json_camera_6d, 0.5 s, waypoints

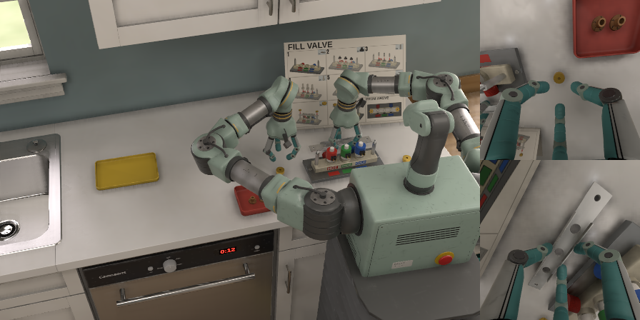R 342 -64 1941, 2 72 69, 23 67 -70, 38, tips 0 -22 149, 25 18 147, -24 18 146. L 126 -20 1801, 2 73 68, -78 44 -45, 40, tips 0 28 147, 24 -14 147, -24 -14 147. Base. Camera 1312, -2 -73 -69
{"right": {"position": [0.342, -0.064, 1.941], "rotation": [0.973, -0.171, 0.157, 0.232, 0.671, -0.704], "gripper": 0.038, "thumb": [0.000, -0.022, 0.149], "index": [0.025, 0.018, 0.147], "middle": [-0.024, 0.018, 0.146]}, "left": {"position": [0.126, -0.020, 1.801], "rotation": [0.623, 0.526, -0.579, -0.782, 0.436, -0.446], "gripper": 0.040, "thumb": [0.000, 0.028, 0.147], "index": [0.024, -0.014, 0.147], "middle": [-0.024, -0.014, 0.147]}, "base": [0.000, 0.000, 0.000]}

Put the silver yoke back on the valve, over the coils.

{"right": {"position": [0.341, -0.091, 1.899], "rotation": [0.972, -0.175, 0.159, 0.236, 0.665, -0.709], "gripper": 0.023, "thumb": [0.000, 0.005, 0.135], "index": [0.015, -0.005, 0.139], "middle": [-0.026, 0.004, 0.148]}, "left": {"position": [0.127, -0.010, 1.810], "rotation": [0.623, 0.526, -0.579, -0.782, 0.436, -0.446], "gripper": 0.038, "thumb": [0.000, 0.027, 0.147], "index": [0.023, -0.014, 0.147], "middle": [-0.023, -0.013, 0.147]}, "base": [0.000, 0.000, 0.000]}
